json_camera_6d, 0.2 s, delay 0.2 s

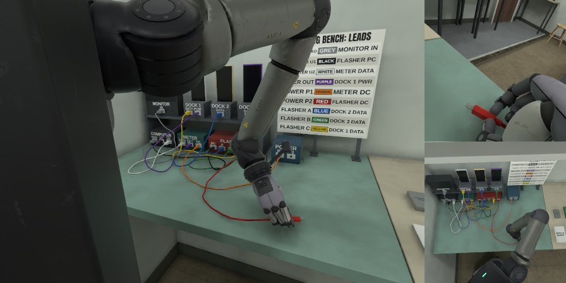R 172 178 519, 53 82 22, -12 33 -94, 1, tips 15 28 90, 16 46 91, 5 37 55, -8 34 50. Base. Camera 362, -5 -94 -33
{"arm": {"position": [0.172, 0.178, 0.519], "rotation": [0.837, -0.475, -0.272, -0.119, 0.326, -0.938], "gripper": 0.001, "thumb": [0.015, 0.028, 0.090], "index": [0.016, 0.046, 0.091], "middle": [0.005, 0.037, 0.055], "ring": [-0.008, 0.034, 0.050]}, "base": [0.000, 0.000, 0.000]}

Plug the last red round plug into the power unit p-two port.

{"arm": {"position": [0.172, 0.170, 0.517], "rotation": [0.837, -0.474, -0.271, -0.119, 0.326, -0.938], "gripper": 0.000, "thumb": [0.016, 0.032, 0.089], "index": [0.017, 0.043, 0.090], "middle": [0.005, 0.038, 0.054], "ring": [-0.008, 0.035, 0.049]}, "base": [0.000, 0.000, 0.000]}
